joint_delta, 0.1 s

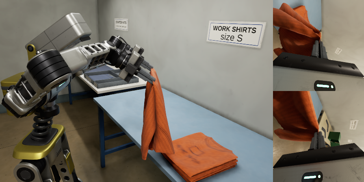R joints 130 35 -102 112 -112 76 -9, 520 -105 496, 85 0 -53, 53 0 85, 2. L joints 104 34 -71 112 55 -96 -20, 520 109 496, 85 0 -53, 53 0 85, 3. Torso joints 481. Base. Camera 483 -864 724, -3 94 -34, 100 4 2

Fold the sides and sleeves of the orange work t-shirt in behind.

R500501500502500500500498 L500499500500500499501497 B500500571
